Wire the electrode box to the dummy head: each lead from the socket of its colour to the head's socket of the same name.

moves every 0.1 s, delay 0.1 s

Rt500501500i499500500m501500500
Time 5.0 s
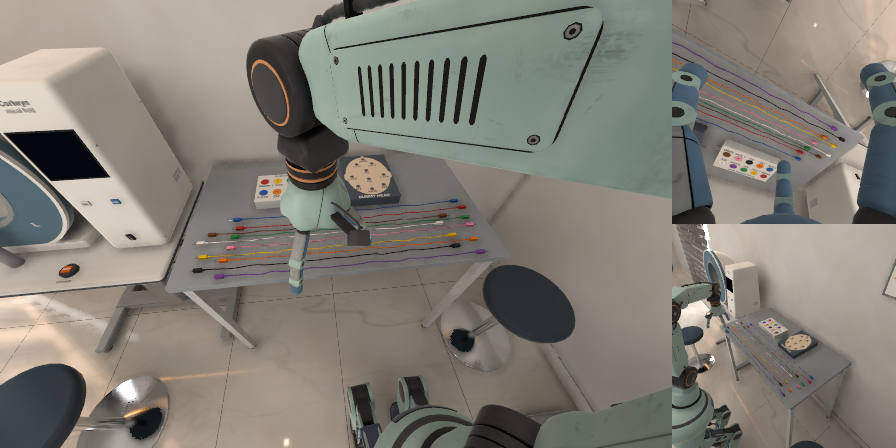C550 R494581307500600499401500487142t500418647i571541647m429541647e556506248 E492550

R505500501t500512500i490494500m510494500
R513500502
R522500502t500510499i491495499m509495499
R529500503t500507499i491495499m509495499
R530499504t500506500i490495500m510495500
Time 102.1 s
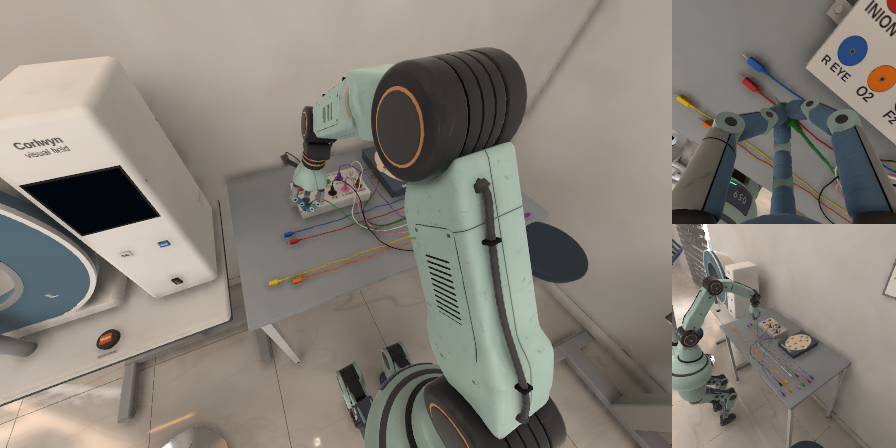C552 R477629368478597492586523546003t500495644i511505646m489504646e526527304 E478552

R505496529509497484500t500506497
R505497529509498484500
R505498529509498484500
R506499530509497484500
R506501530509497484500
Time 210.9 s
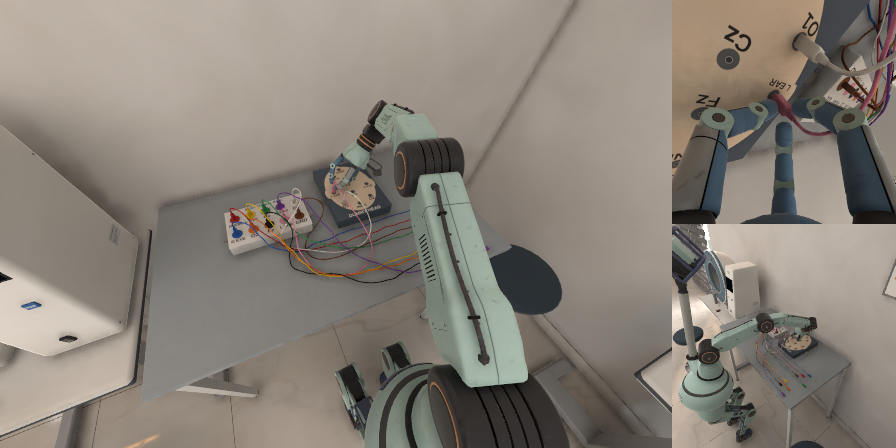C552 R500637401445577468433436462017t500484646i515508647m485508647e542568337 E478552

Rt500505500i496497500m505497500
hold
Rt500505500i495497500m505497500
Rt500505500i495497500m505497500
Rt500505500i495498500m505497500
Rt500505500i495497499m501499499
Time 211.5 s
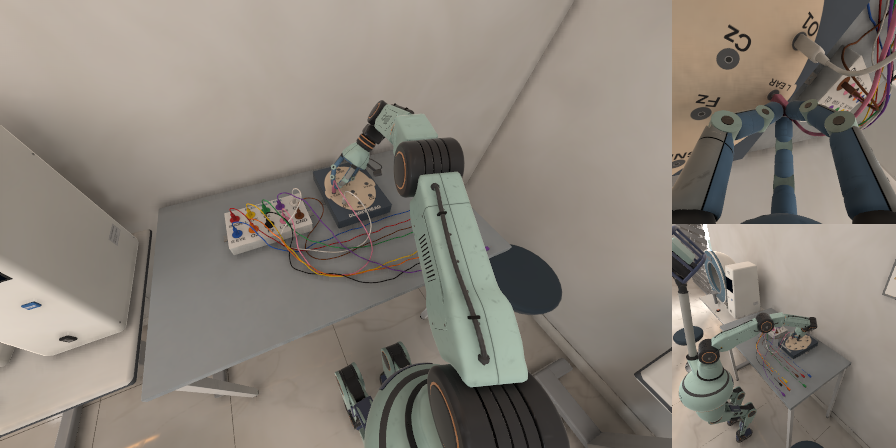C552 R500637401445577468433436462004t500491647i509505647m491505648e542568337 E478552

R500501500t500501499i497499498m504498498
R500504500t500504497i492496495m509495495
R500505500t500502498i495497497m506496497
R500506500
R500508500m506496497
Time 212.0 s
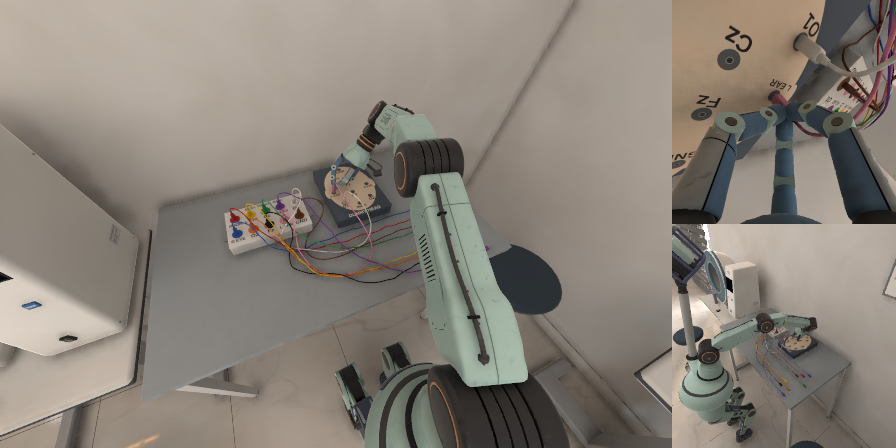C552 R500637402445577468433436462001t500494646i508505647m492506647e542568337 E478552

R499509500
R499509500
R500509499t500503498i492495495m509494495
R499511499499500499500
R499513499
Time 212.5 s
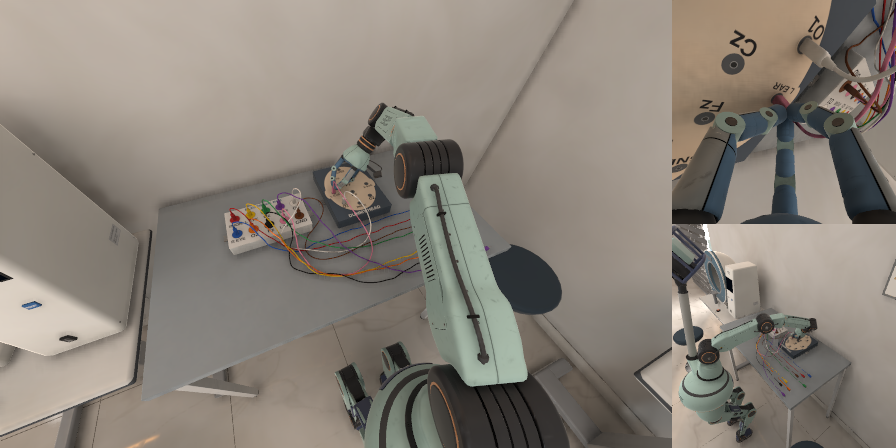C552 R501638402444577468433436462002t500495645i508507647m491507648e543569338 E478552

R499513499
hold
Rt500501500
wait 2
R498507498
R498502498
R498498499
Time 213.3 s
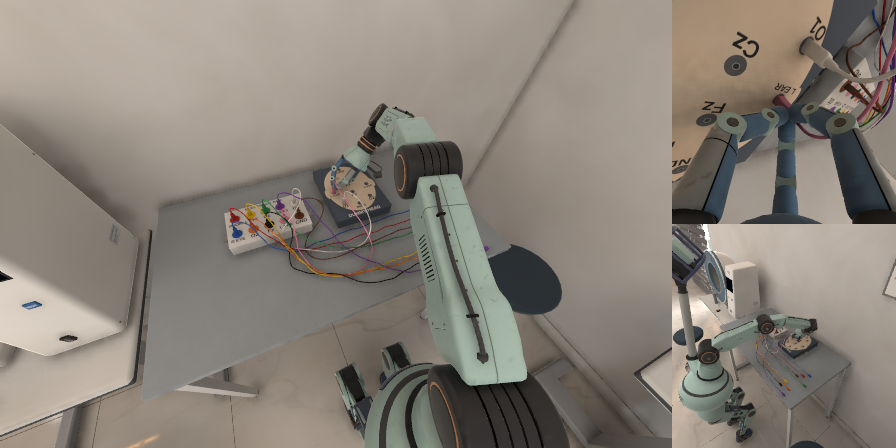C552 R501639402444576468434435462002t500496644i508508647m491508648e543570338 E478552

R499495499t500499501i495495498m506495497
R500495499t500499500m506496497
Ri496497498
Rt500503498i493495496m508495495
Rt500506497i490494494m511494493
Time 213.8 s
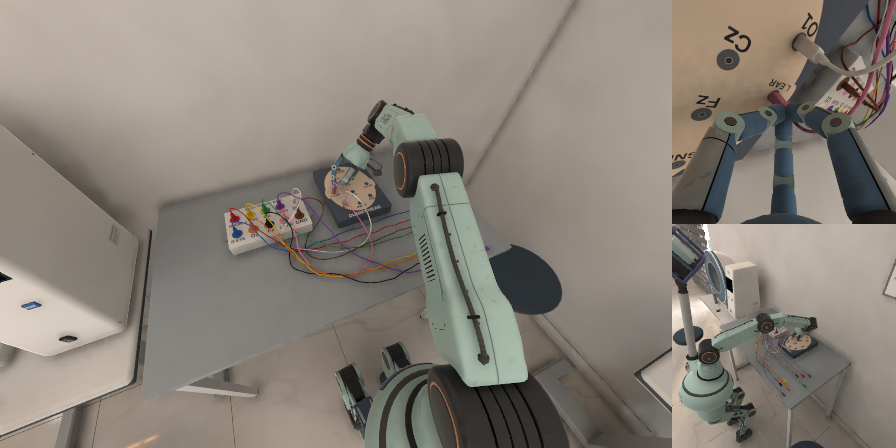C552 R501637401445577468433436463000t500493645i507504647m492504647e542568337 E478552

R500500500m511494493
Rt500502499i495497496m506497496
Rt500493501i504502499m497502499
Rt500487501i511505500m491506500
Rt500488502i511506501m490506501
Rt500492501m492505501
hold
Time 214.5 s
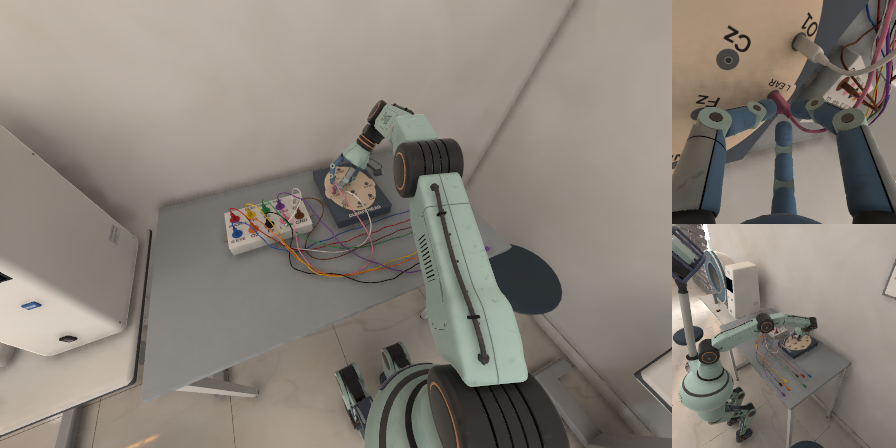C552 R500637401445577468433436463019t500482647i515509646m485508647e542569337 E478552

Rm499501500
hold
R500499500
R500497500
R502494501
R504492502
R510491502
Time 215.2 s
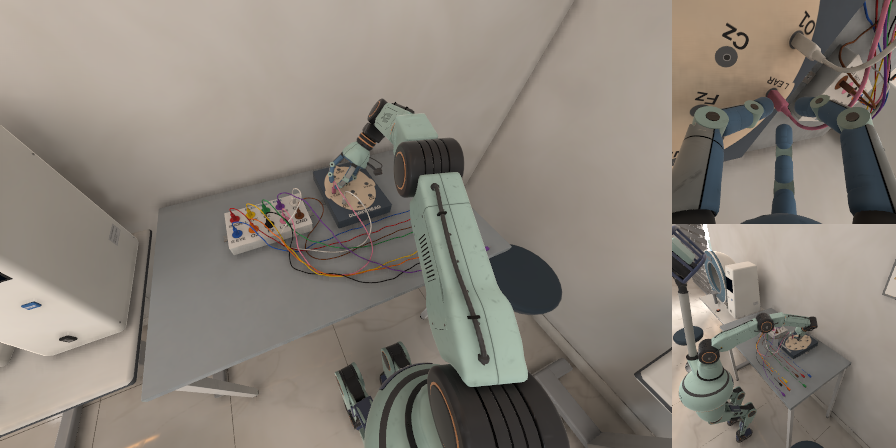C552 R501635401445577468433436462024t500480647i518510647m483510647e543568337 E478552

R516490500501500498500
R522490495503501494500
R526491490505501489500
R530492486507501485500
R533494482508501483500
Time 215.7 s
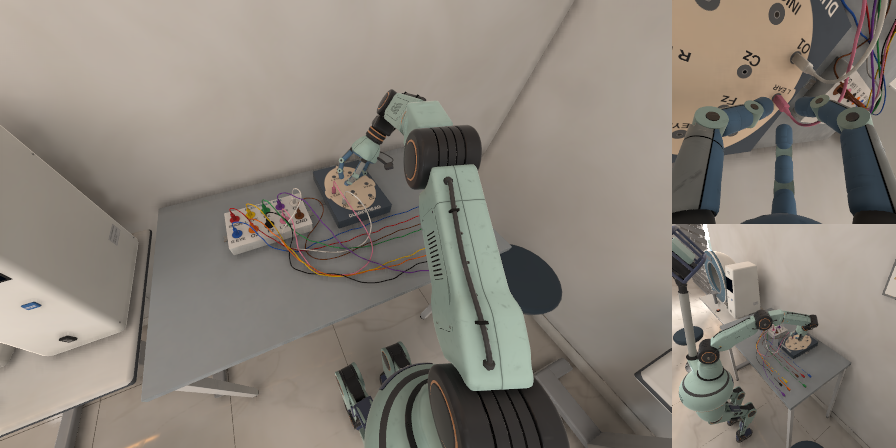C552 R510631400451583472427444461024t500480647i518510647m483510647e545558333 E478552

R534496479508501483500
R533498478508501483500
R533500478508501482500
R533500478508501482500
R532501478508501482500
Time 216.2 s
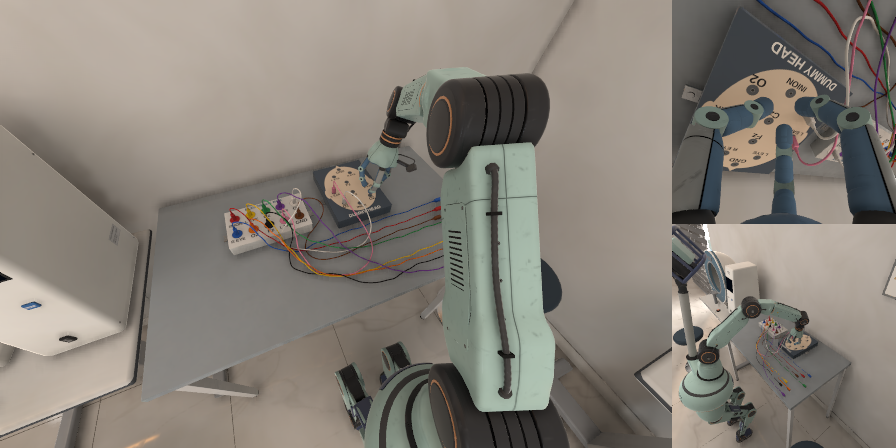C552 R530630390479597487414475456024t500480647i518510647m483510647e545535318 E478552

R532502477508501481500
R531503476508501482500
R531504476508501482500
R531506476508502482500
R530507476508502482500
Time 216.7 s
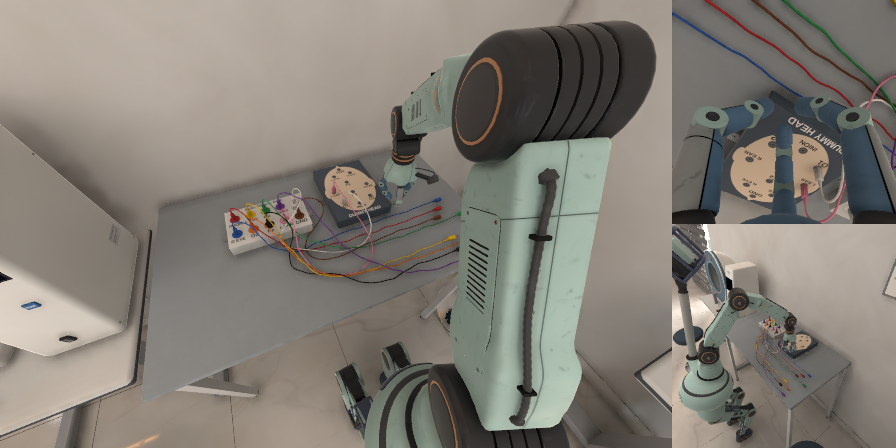C552 R548631377511599503410511457024t500480647i518510647m483510647e544522302 E478552

R531507476508502482500
R530508477507501483500
R528509478507501484500
R525509480507502485500
R523509482506502486500
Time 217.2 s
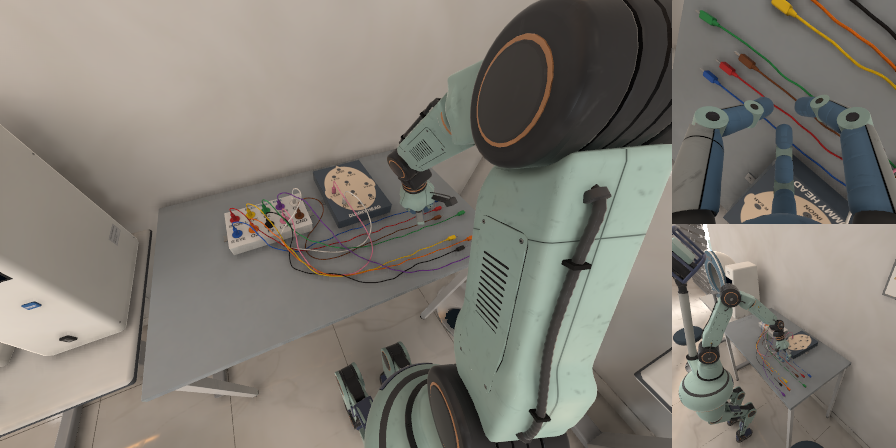C552 R564634366539591515417541462024t500480647i518510647m483510647e543517294 E478552

R522509484506501487500
R519510486505501488500
R516510488504501490500
R513509491504500492500
R511509493503500494500
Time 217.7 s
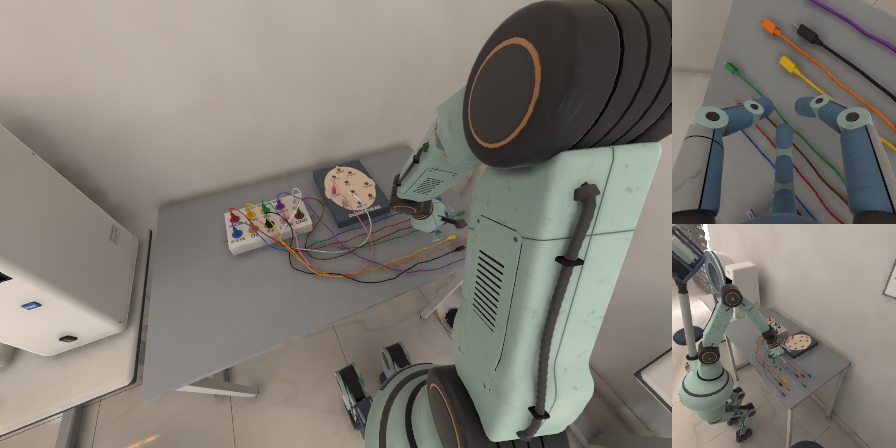C552 R578639357560576524430565471024t500480647i518510647m483510647e542518296 E478552

R508510495502501496500
R506509497
R503506498500500499500
hold
R500500500
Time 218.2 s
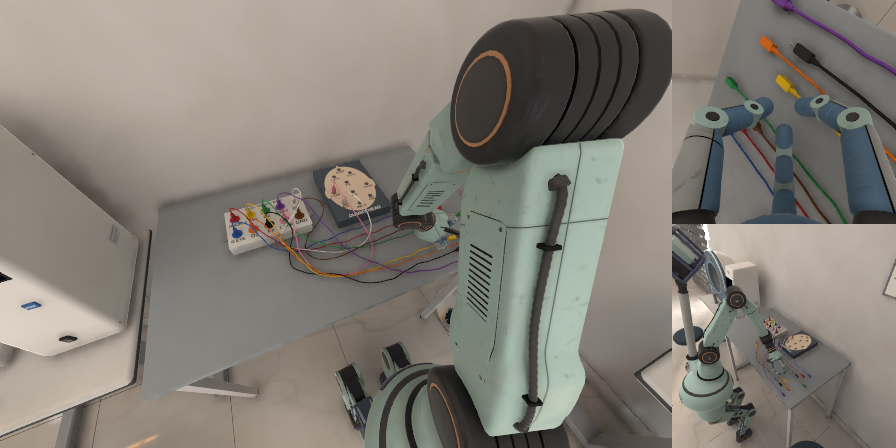C552 R582644355565571527434571473024t500480647i518510647m483510647e542521300 E478552

hold
R501500500
R505502501
R510503501
R516505502
R519507503
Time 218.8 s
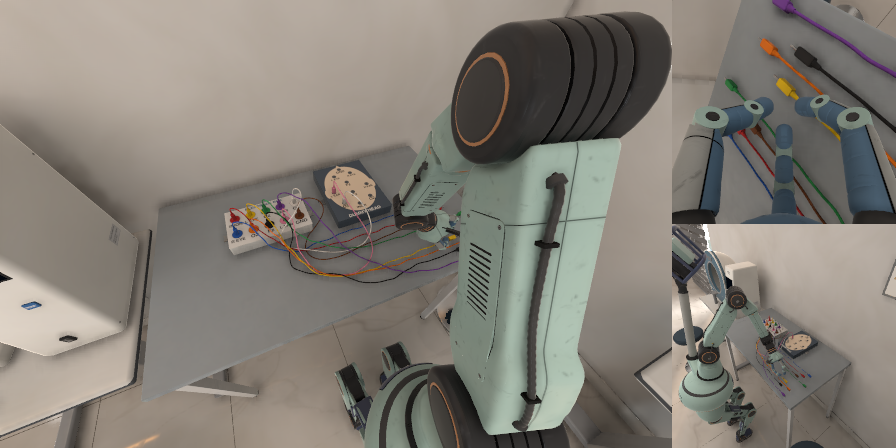C552 R584644355565571527434571473024t500480647i518510647m483510647e543521301 E478552

R518509504
R516510504
R510511502
R504511501
R501510500
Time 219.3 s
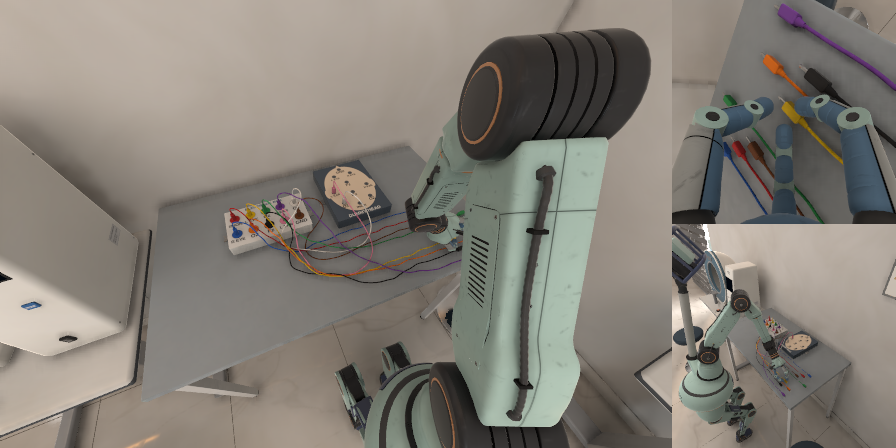C552 R592649357565571527434571473024t500480647i518510647m483510647e547525307 E478552

R500507500
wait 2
Rm500503501
Ri500504502
Rt500505500i497501502m504500501
Ri496501501
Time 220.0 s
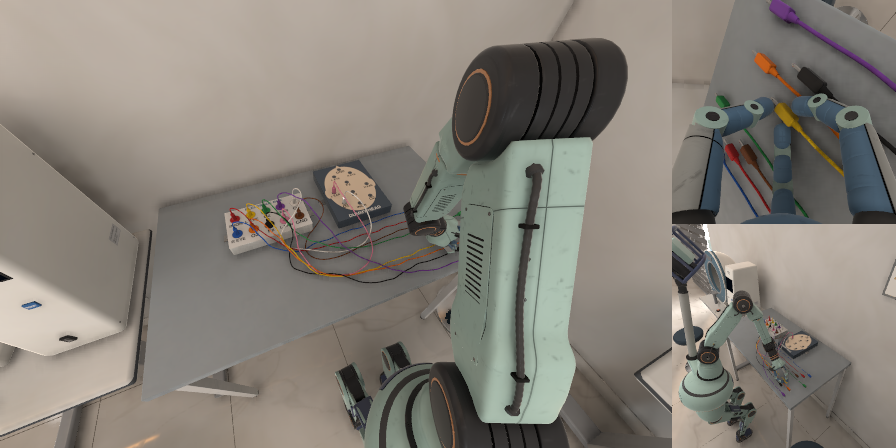C552 R593652357565571527434571473022t500480647i517507646m483508646e547527309 E478552

Rt500505500i495500500m505499500
Rt500505500i494499500m505499500
Rt500505500m505499500
Rt500505500i499502500m501502500
Rt500505500
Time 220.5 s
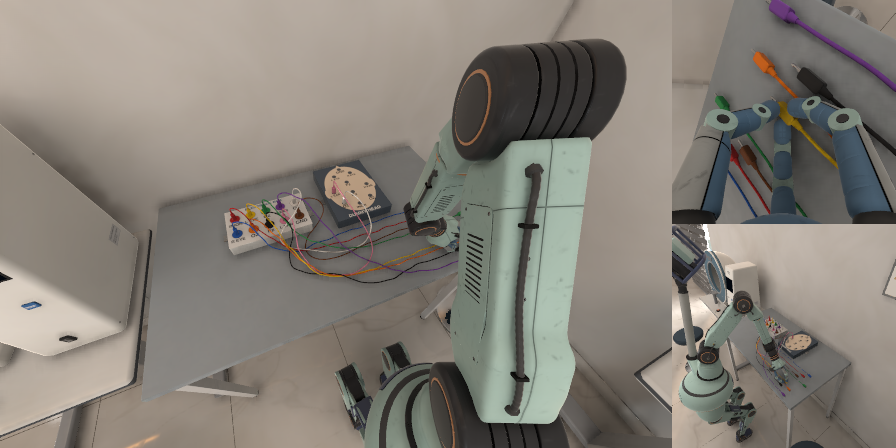C552 R593652357565571527434571473010t500488647i513505647m488505647e547527309 E478552

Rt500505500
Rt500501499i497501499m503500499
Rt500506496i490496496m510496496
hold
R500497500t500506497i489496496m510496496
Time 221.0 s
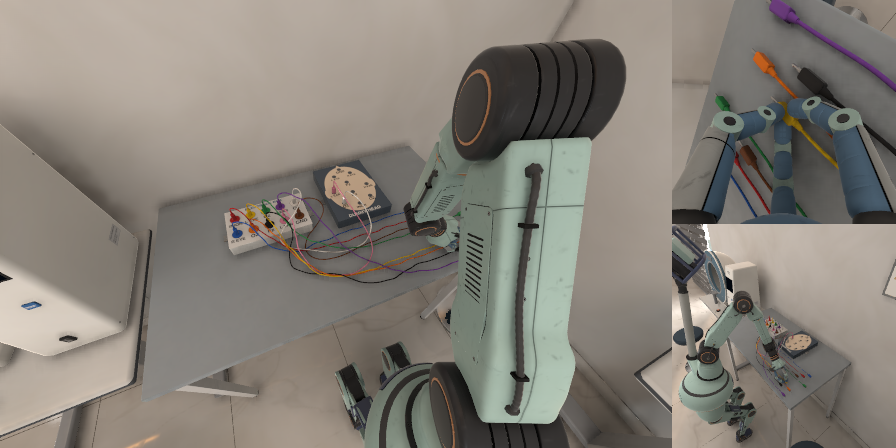C552 R593652357565571527435571473006t500492646i512505646m488505646e547527309 E478552

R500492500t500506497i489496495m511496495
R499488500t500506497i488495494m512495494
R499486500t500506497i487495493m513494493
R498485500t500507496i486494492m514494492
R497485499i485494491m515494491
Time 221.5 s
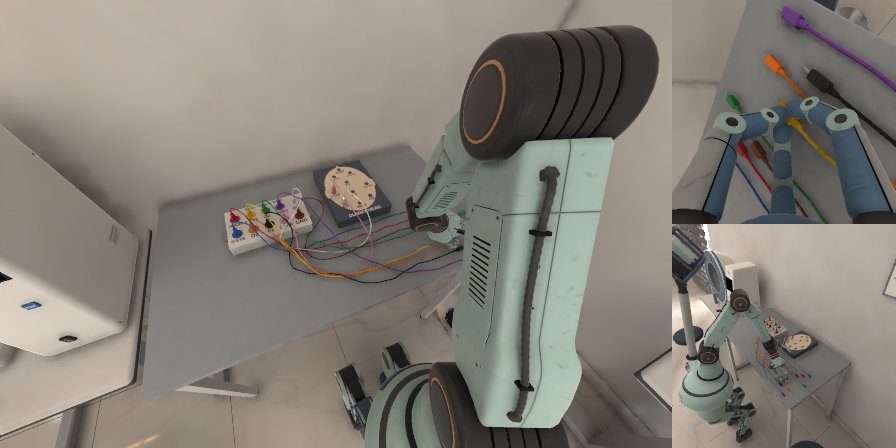C552 R593647357565571527434571473002t500497644i512504646m489503646e547524305 E478552

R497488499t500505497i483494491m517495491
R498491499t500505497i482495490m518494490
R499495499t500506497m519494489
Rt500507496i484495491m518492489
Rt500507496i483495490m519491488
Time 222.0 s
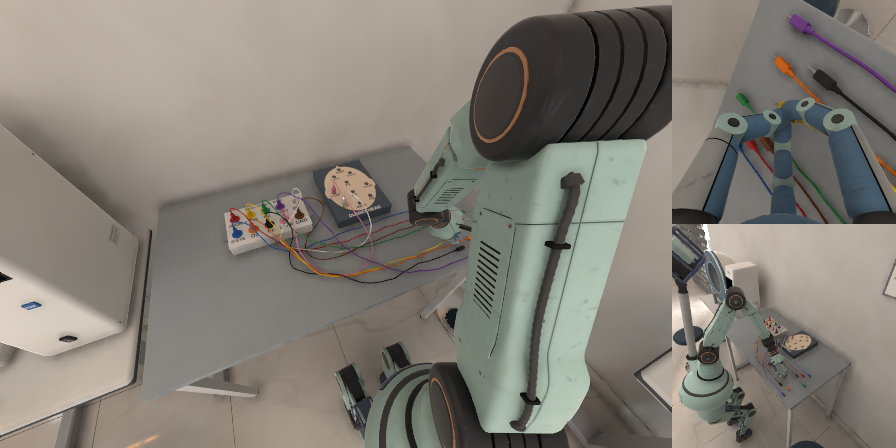C552 R591642356565571527434571473000t500499643i509501645m490504646e546520300 E478552

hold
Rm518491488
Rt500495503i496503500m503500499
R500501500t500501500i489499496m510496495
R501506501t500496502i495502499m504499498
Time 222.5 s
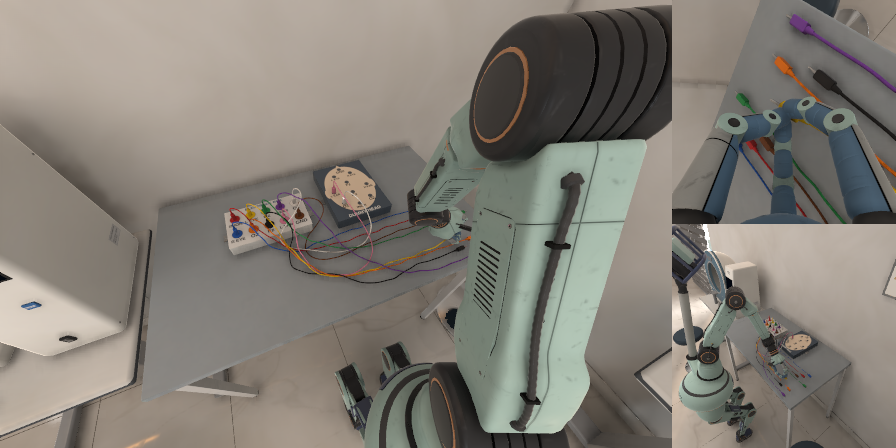C552 R592642356565571527434571473000t500498643i511502646m490504646e546520300 E478552

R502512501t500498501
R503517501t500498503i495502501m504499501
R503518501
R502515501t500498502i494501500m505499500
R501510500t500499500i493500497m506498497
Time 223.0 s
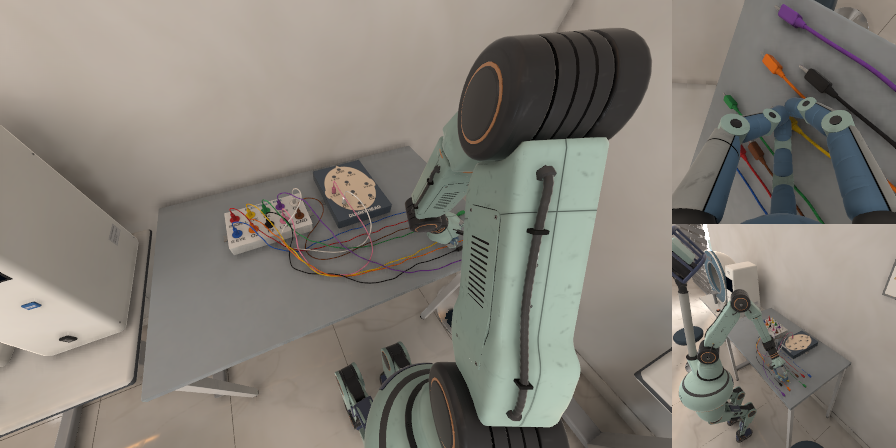C552 R593649357565571527435571473001t500497646i511503649m490503648e547524306 E478552

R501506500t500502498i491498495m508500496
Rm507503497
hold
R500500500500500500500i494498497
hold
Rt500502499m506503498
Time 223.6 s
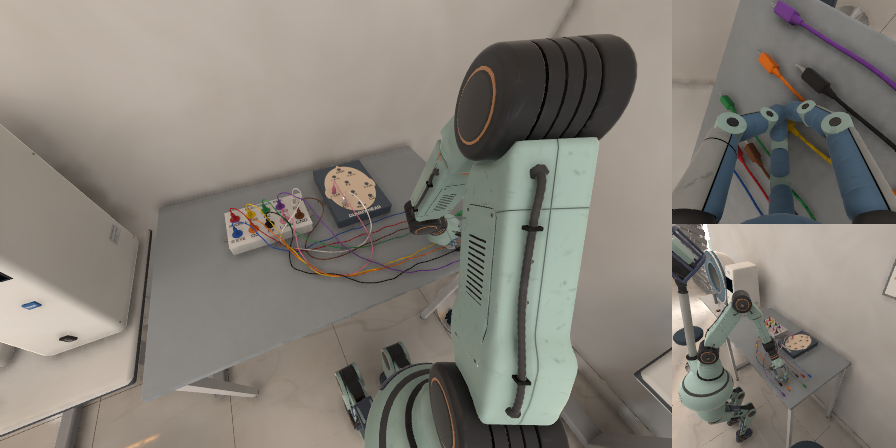C552 R593650357566570527435571474000t500495646i508504647m490500646e547526308 E478552

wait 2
Ri495498497m505502498
Rt500497499i498500498m502504499
Rt500489500i505504499m495508500
Rt500484501i510507500m490511501
Rt500486501m489511502
Rm490511504
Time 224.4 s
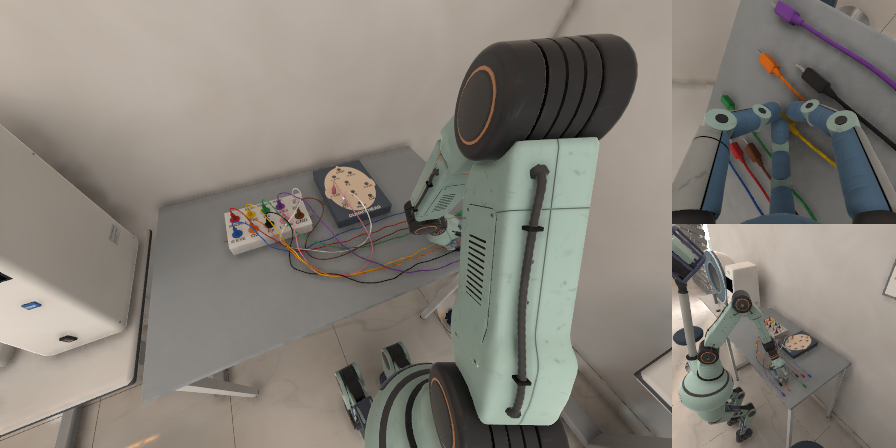C552 R593650357566570527435571474011t500485645i511507646m488502644e547526308 E478552

Rt500498500m491511504
Ri501500500m492511504
Rm492512505
R498498500t500501501m492513505
R496493500m492513505
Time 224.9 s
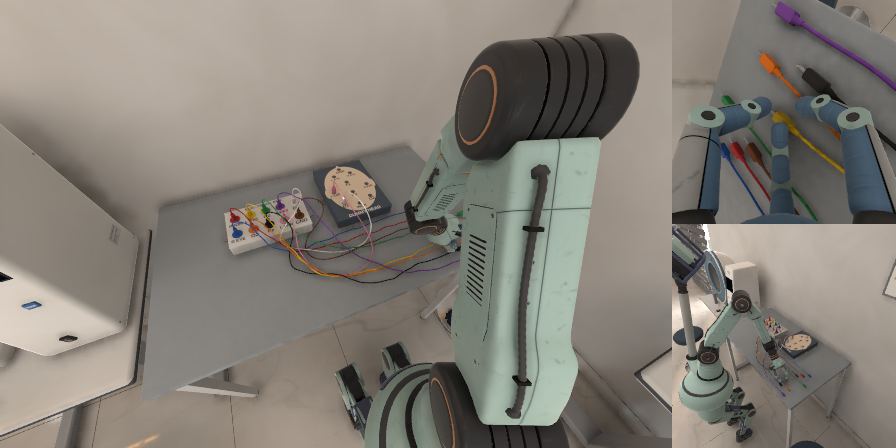C552 R593650357566570527435571474023t500478646i518511647m484504644e547525308 E478552

R490489499m493513504
R484486497t500501500i499500500m496510503
R482487496499500500500m502501500
R482491497m505494498
R486497498m505492498
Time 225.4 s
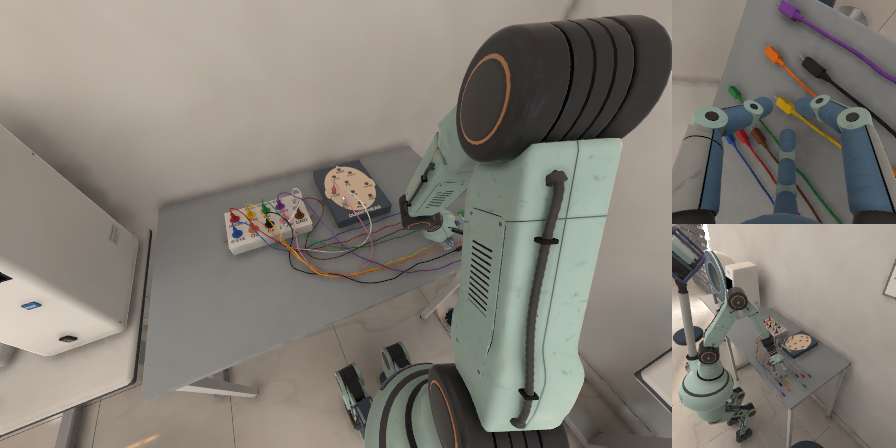C552 R587644356566571527435571473031t500479647i518511647m477518649e544521302 E478552

R492502499m503494498
R496503500
Rm501499499
R500500500
hold
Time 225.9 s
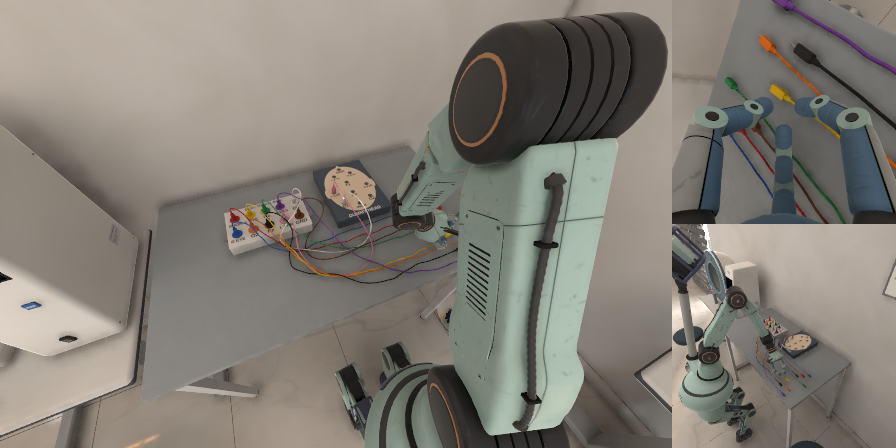C552 R582644355566571527435571473024t500480647i517511647m482510646e542521301 E478552

hold
hold
hold
R499500499
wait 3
R505502502500498500500
R510504505500496500500
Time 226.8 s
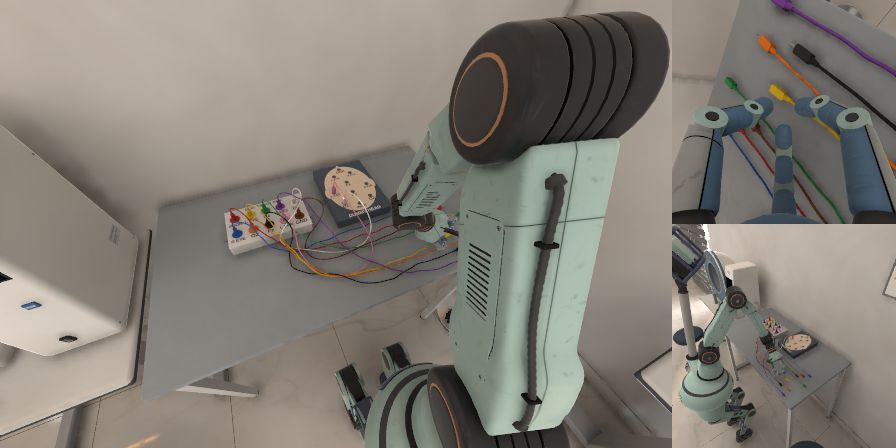C552 R582644355565571527435571473024t500480647i517511647m482510646e542521301 E478552

R514506507500494500500
R516507508500493500500
R516507507500493500500
R514509507500493500500
R509511504500495500500
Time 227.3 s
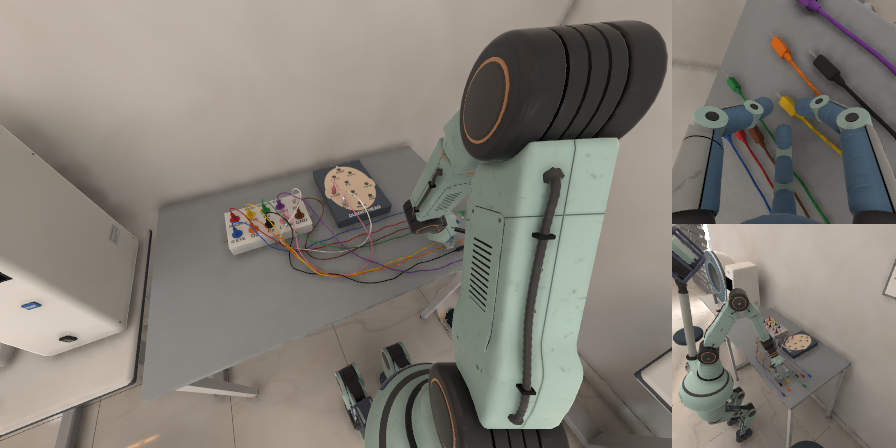C552 R590648359562571534438570465024t500480647i517510647m482510646e546523304 E478552

R504512502500497500500
R501510501
R500507500
R500505500
hold
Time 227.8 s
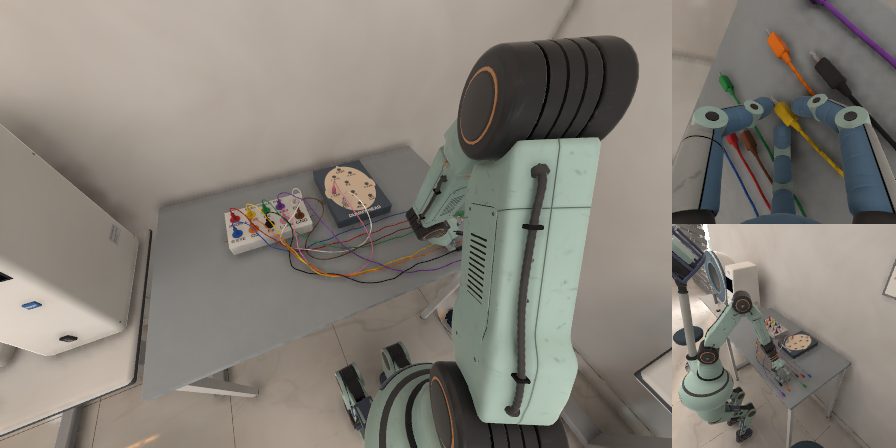C552 R592652360560571537440571463022t500480647i517507646m483507645e548526308 E478552

Ri501505501m500504502
Rm499505502
Rt500505500i496502501m503502502
Ri496501501m503501501
Rt500505500m504501501
Rt500505500i496501501m505501501
R501502500t500505500i496501501m504501501
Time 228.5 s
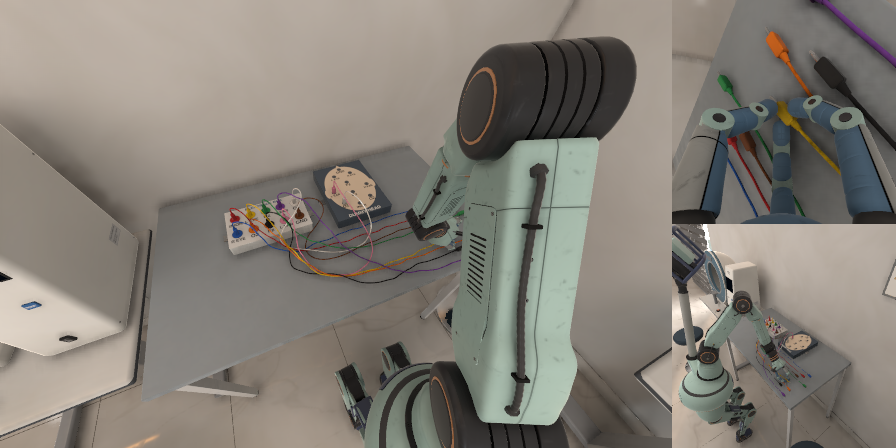C552 R592653360560571537440571463013t500485647i514505646m487504646e548526309 E478552

Rt500505500i500503501m500503501
Rt500505500
Rt500501500i498502500m503502500
Rt500506496i490497496m510498496
Rt500512493i483493491m517493491
Rt500515491i479491487m521491487
R500498500i480491488
R500493500
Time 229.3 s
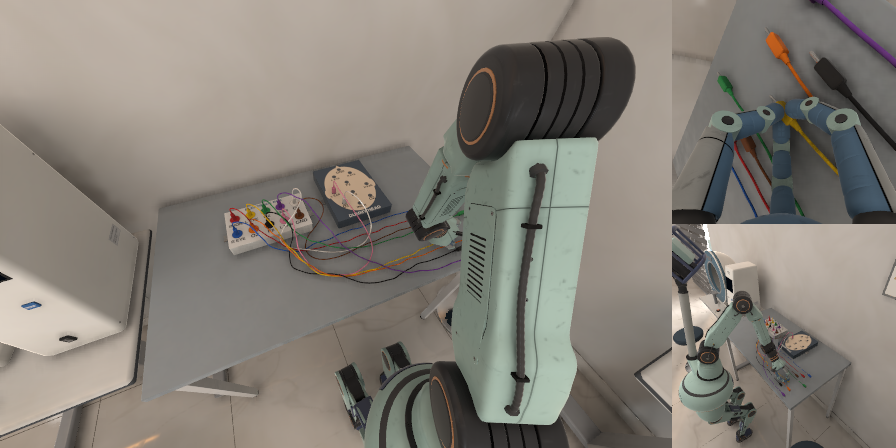C552 R592653360560571537440571463005t500492646i511504646m489503646e548526309 E478552

R500488499t500511494m520492488
R499485499
R498484499
R498485499
R498489499
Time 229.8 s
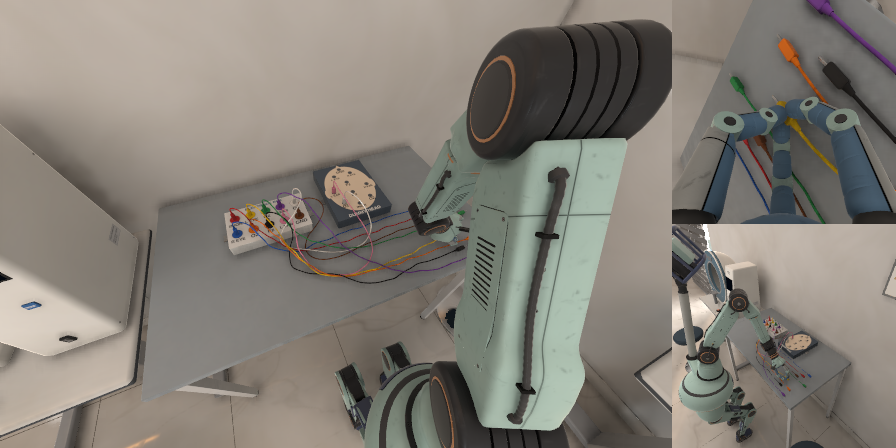C552 R591647360560571536440570463003t500495644i511504646m489503646e547522303 E478552

R498491499
R498495499
hold
hold
hold
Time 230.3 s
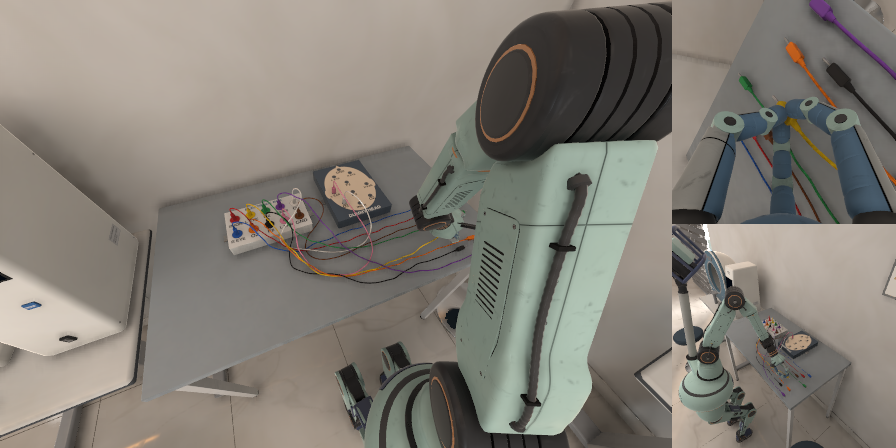C552 R590643359560571536440570463003t500495644i511504646m489503646e547520299 E478552

R499495502500500501500
R496490503500501502500
R493488505499501504500
R490489508498502506500
R486489512498502507500
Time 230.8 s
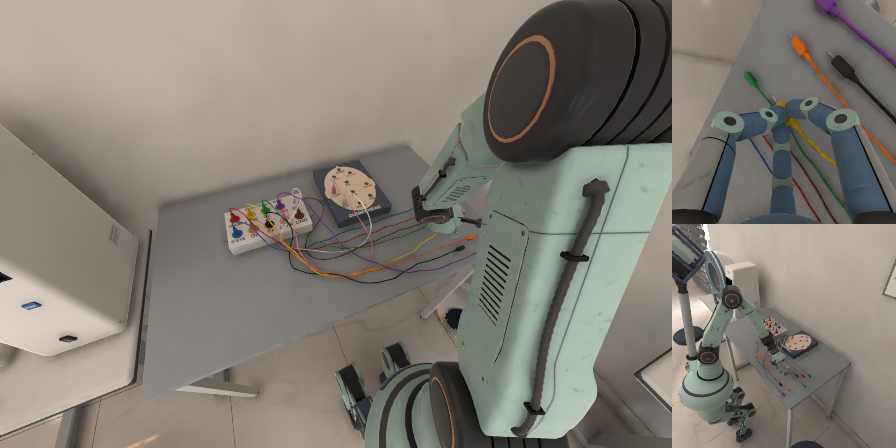C552 R588639361558574535436567463003t500495644i511504646m489503646e547518296 E478552

R483489514498502509500
R482490515498503510500
R481491516498503510500
R479492517497503511500
R477492518497504512500
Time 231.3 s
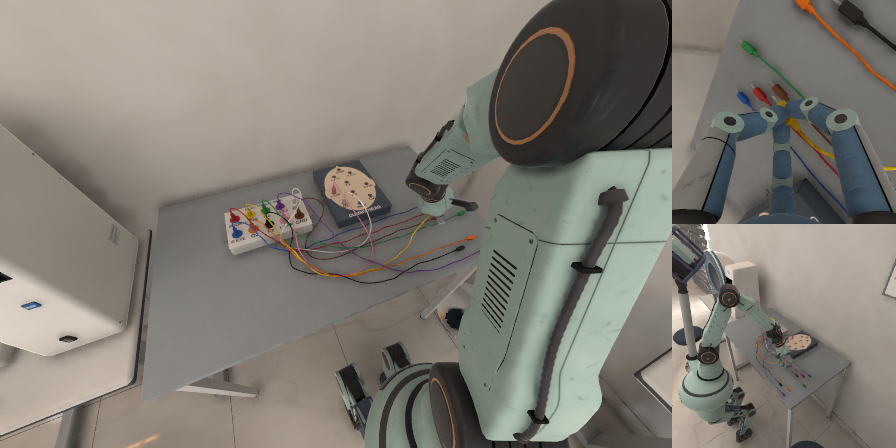C552 R579634368547583529425555464003t500495644i511504646m489503646e546516293 E478552

R475492520497504513500
R473492522496504514500
R468493525496505516500
R466493526496505517500
R465494527495505518500
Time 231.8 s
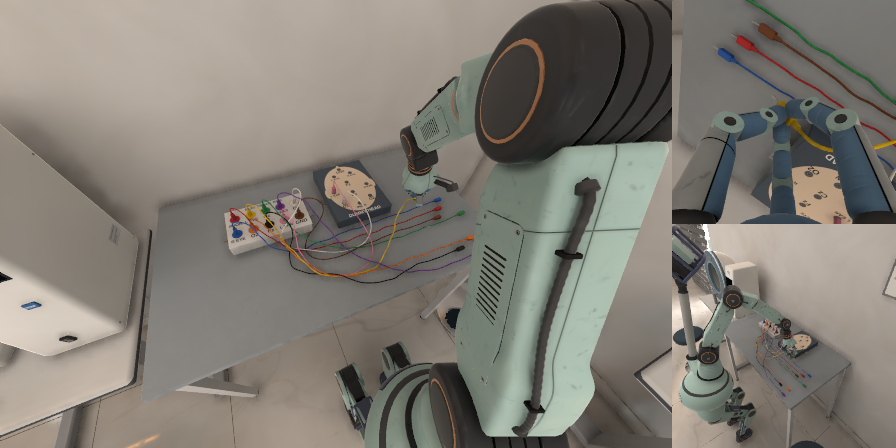C552 R562630380524595519410529468003t500495644i511504646m489503646e545518297 E478552

R465495527495505518500
R465496527496505518500
R466497527496505518500
R465498527496506518500
R465499527496506518500
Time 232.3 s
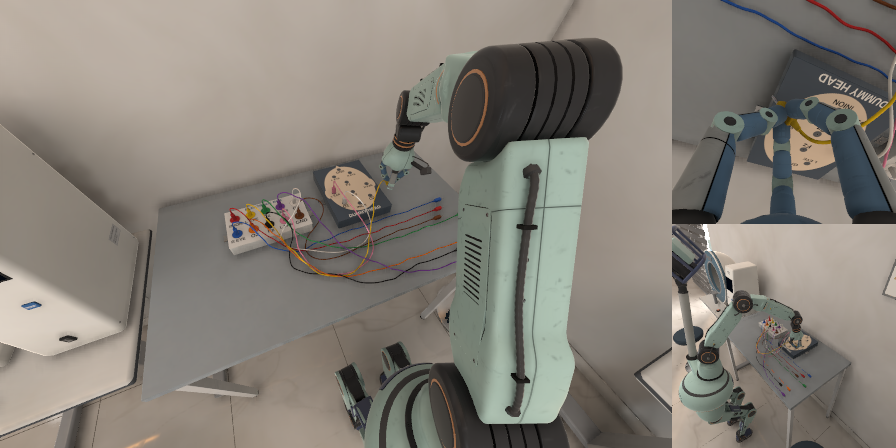C552 R543627393496599510403499475003t500495644i511504646m489503646e546527309 E478552

R465500526495506518500
R465501527495506518500
R465502527496505518500
R466504526496505518500
R467506524496506517500
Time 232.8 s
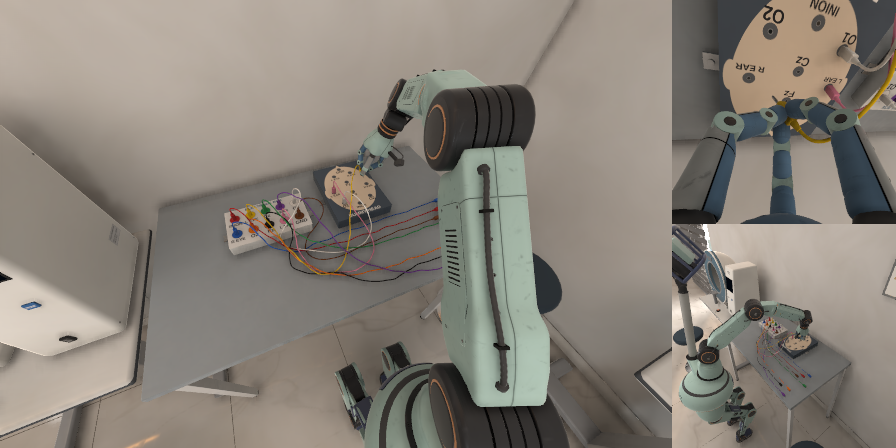C552 R521627409462593502408463487003t500495644i511504646m489503646e546541323 E478552

R469507523496506517500
R472508520496505515500
R477510517496504512500
R481511513497504510500
R484512510498503508500
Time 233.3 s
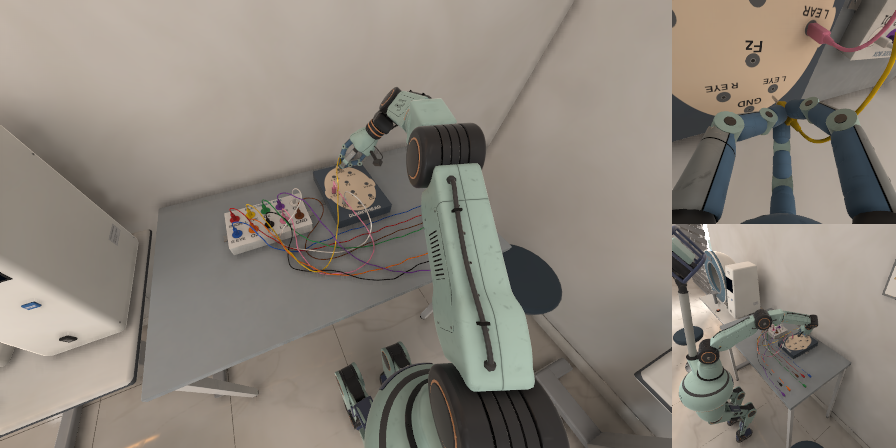C552 R505630419440580500420440498003t500495644i511504646m489503646e546559334 E478552

R489511507
R493510504500501502500
R497505502
hold
hold
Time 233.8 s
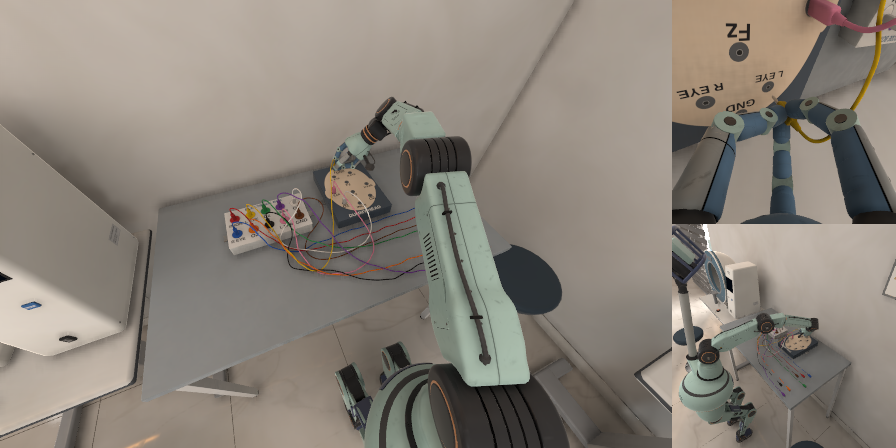C552 R500634422435576500424435500003t500495644i511504646m489503646e545567337 E478552

R500501500
hold
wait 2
R500502498
R499505497
R499506498
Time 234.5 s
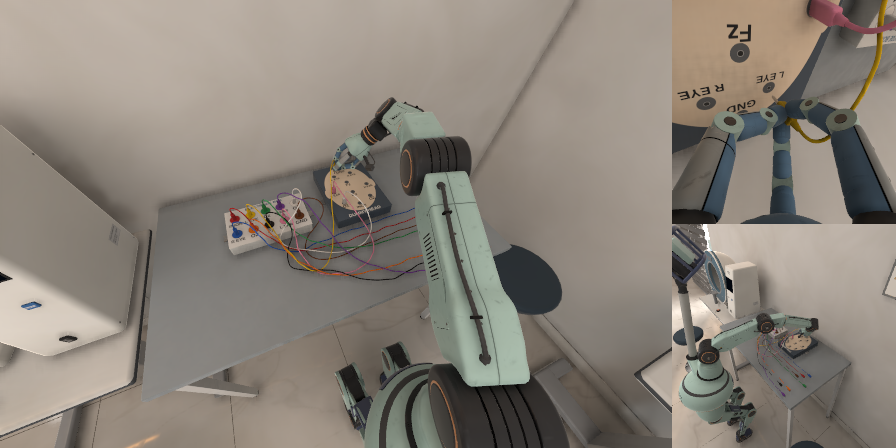C552 R500635422435576500424435501003t500495644i511504646m489503646e545567337 E478552

R500506500
R500506500
R500506500
R500506500
R500506500
